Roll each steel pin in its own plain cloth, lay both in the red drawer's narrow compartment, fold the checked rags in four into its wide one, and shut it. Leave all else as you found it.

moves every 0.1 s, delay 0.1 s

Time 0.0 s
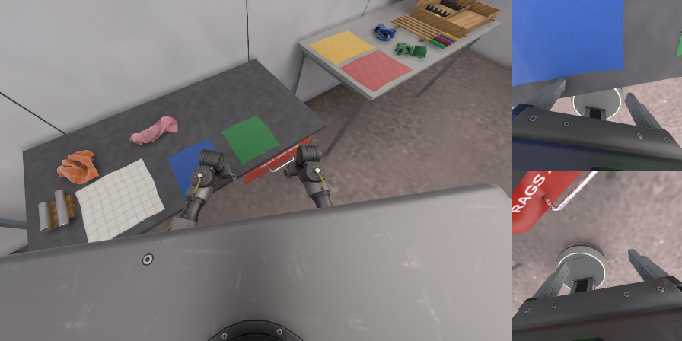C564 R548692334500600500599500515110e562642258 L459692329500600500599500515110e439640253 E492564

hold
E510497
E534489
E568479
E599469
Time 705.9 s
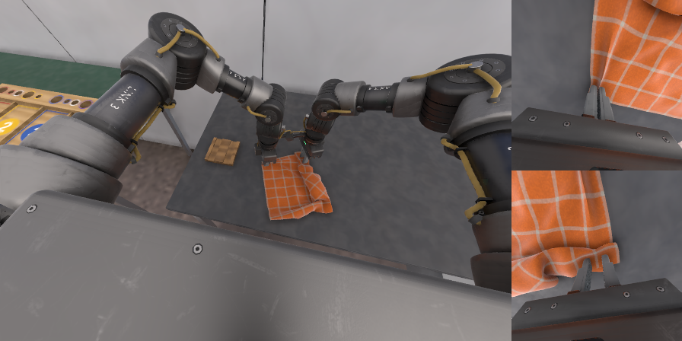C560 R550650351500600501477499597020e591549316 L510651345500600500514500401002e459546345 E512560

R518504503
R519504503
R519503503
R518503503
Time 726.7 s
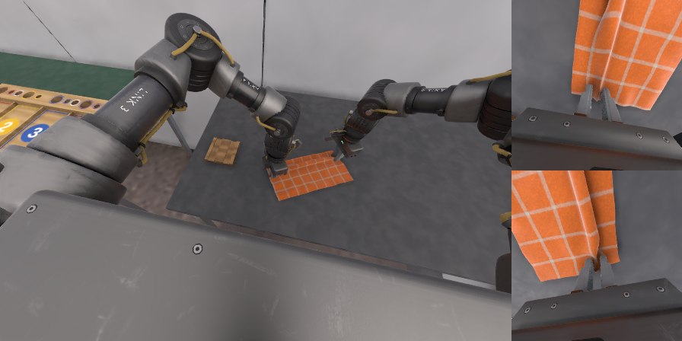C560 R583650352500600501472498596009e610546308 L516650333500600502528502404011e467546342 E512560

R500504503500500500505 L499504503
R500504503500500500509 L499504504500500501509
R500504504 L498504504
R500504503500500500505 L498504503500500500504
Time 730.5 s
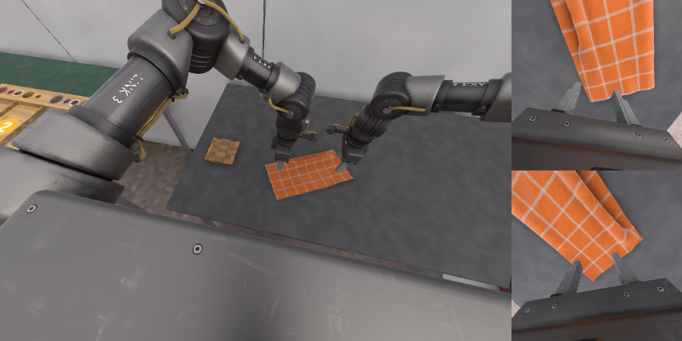C560 R577639336500600501532499595060e619541302 L525639340500600499468499405060e474534338 E512560

R492500481500518500500 L516499504500518499500e512503495
R492501483500519501500 L516500504500519499500e511507496
R491502485500519501504 L515501503500519500504e509509497
R490502487500519501500 L515502505500519500500e511510496
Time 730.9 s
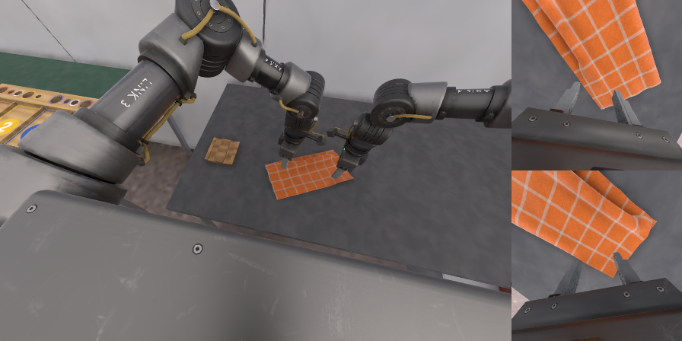C560 R574639328500600501557499582064e621542300 L532639342500600499442499418064e479535336 E512560

R489503487500519501500 L516504504500519499500e512509495
R488504488500520501500 L516504505500520499500e512511495
R487506489501520501503 L516505504500520499503e513513494
R485506490501519501500 L517506504500519500500e515515493
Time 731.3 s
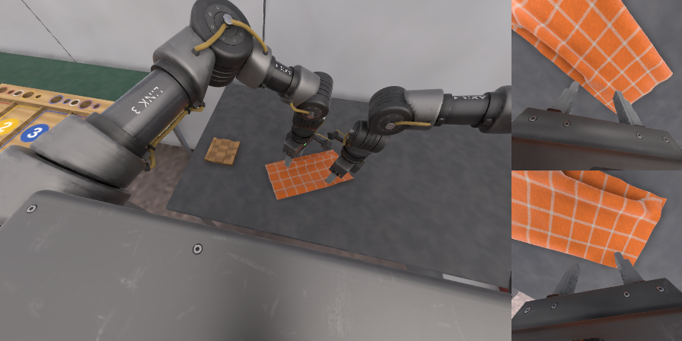C560 R570640325499600502575499566067e620544301 L537640343501600498425500434067e483540334 E512560

R484507491501519501500 L518507505500519500500e516516493
R483507491500519500500 L519508504500520499500e517516490
R484508492500518500500 L518508504500518499500e517516491
R489505495500512501500 L511505503500512500500e511517493
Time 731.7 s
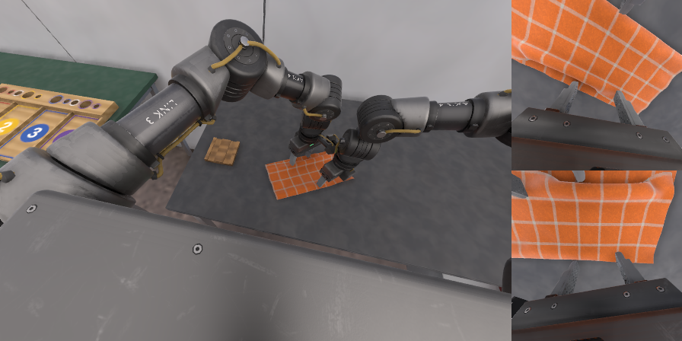C560 R563643321499600503589499546067e616548304 L544643345501600498411500455067e490546330 E512560

L505502501e503519498
Le497520501
R500499500500500500500 Le496519502
R499500500500500500503 L499500501500500500503e496518500
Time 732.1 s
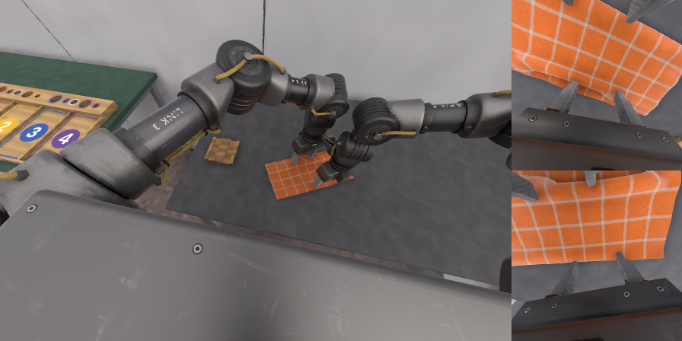C560 R562644321499600503591500541067e616548304 L546643345501600498409500459067e490553330 E512560

R494503498500505500500 L504504501500505500500e506516495
R489505497501512500500 L511506503500512500500
R489507496501513500500 L513507502500512500500
L508502502500507499500
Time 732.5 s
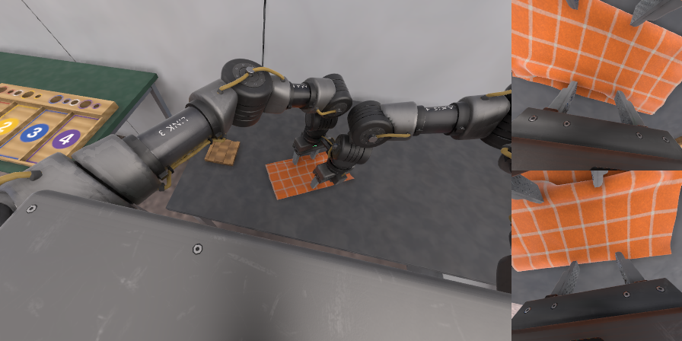C560 R559645320499600504595500530067e613551306 L549646346500600497405500470070e495558326 E512560

hold
hold
hold
hold
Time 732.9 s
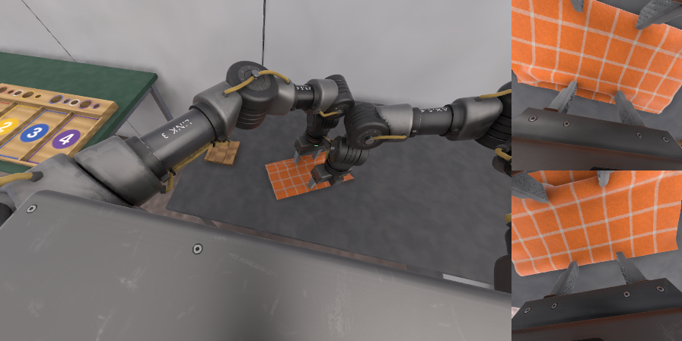C560 R559646319499600504596500528070e613551306 L549646346501600497404500472070e495557326 E512560

hold
R498505499 L500506500
R496510499 L499510500
R497509499 L499509499
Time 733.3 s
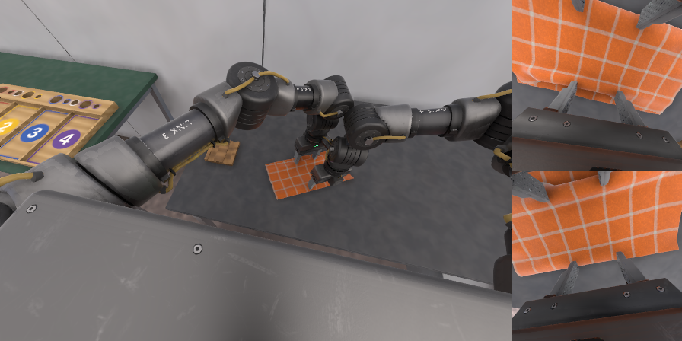C560 R558647319499600504596500528070e612552306 L549647346501600497404500472070e495559326 E512560

hold
hold
hold
hold
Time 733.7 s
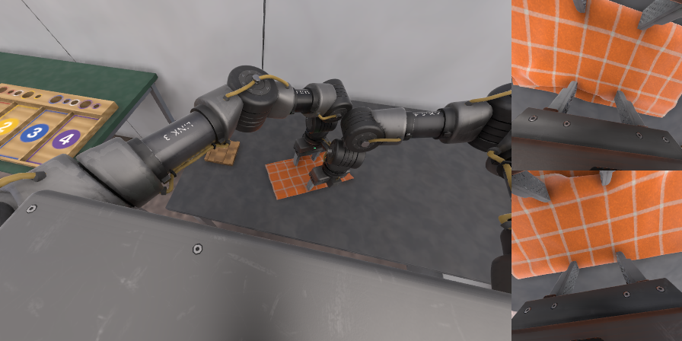C560 R558648319499600504596500529070e612553306 L549648346501600497404500472070e495559326 E512560

hold
R499502500 L500503500
R499505500 L500506500
R500506500 L500507500
R500505500 L500505500
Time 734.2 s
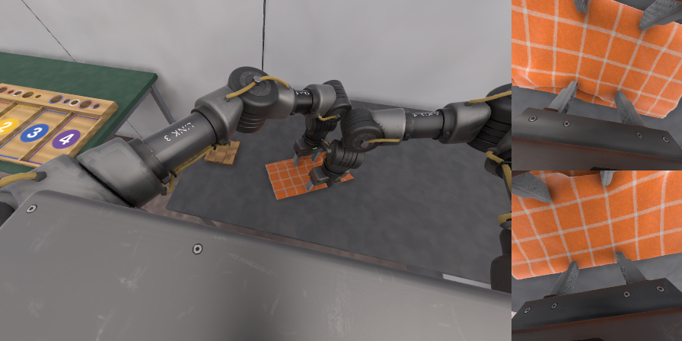C560 R558650319499600504596500528070e612554306 L549650346501600497404500472070e496561326 E512560

R500503500 L500503500
hold
hold
R500501500499500500493 L500503500500500500493
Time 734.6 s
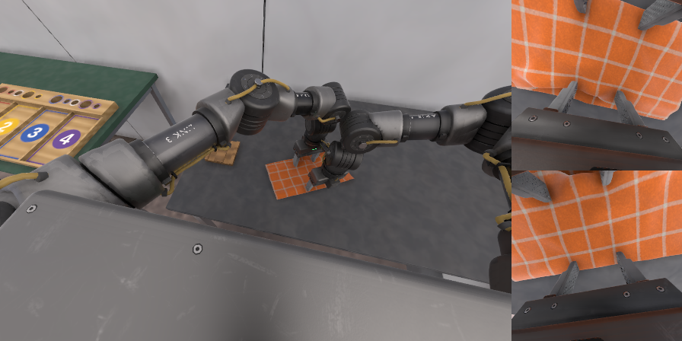C560 R558650320499600504596500528070e612555307 L549650346501600497404500472070e496561326 E512560

hold
hold
hold
R500501500500500500495 L500503500500500500495
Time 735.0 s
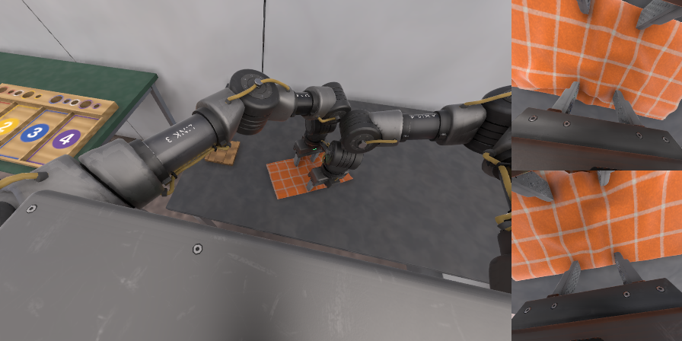C560 R558650319499600504596500528063e612555307 L549650346501600498404501472063e496561326 E512560

hold
R500501500500500500494 L500503500500500500493
hold
hold
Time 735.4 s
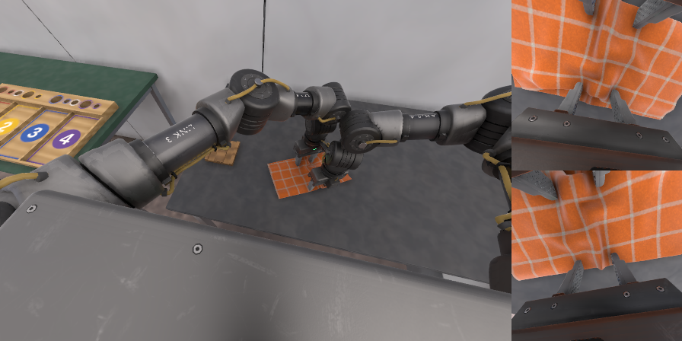C560 R558650319499600504596500528052e612555307 L549650346501600498404501472051e496561326 E512560

hold
R500501500500500500494 L499503500499500500494
hold
hold
hold
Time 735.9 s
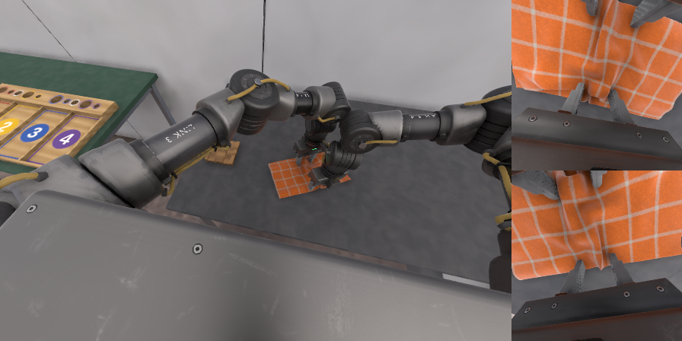C560 R558650319499600504596500528046e612555307 L549650346501600497404501472046e496561326 E512560

R501501501500500500494 L500503500500500501494
hold
hold
R500501500 L500503500500500500500
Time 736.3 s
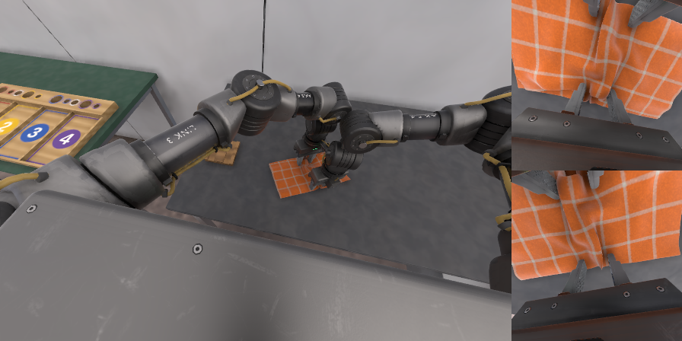C560 R558650320499600504596500528040e612555307 L549650346501600497404500472040e497561325 E512560

R500501500500500500494 L499503500500500500494
hold
hold
hold
R500501500500500500494 L499503500500500500494
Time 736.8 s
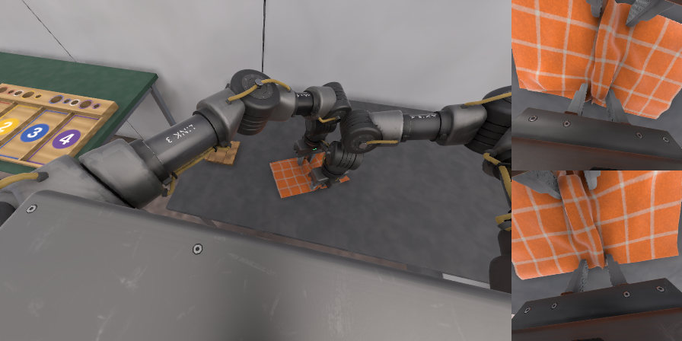C560 R558650319499600504596500528034e612555307 L549650346501600497404500472034e496561325 E512560

hold
hold
hold
R500501500499500500494 L500503500500500501494
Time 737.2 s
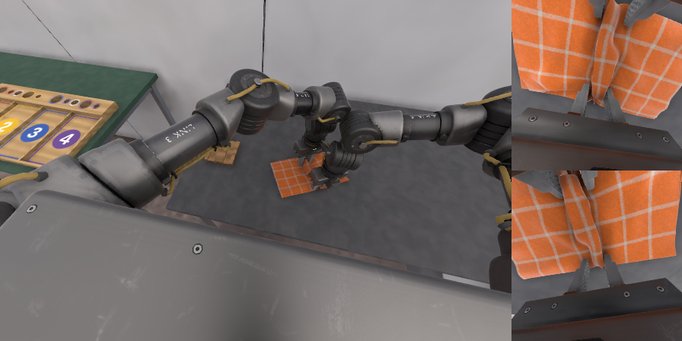C560 R558650319499600504596500528028e612555307 L549650346501600498404501472028e496561326 E512560

hold
hold
hold
R500501501500500500494 L499503500499500500494
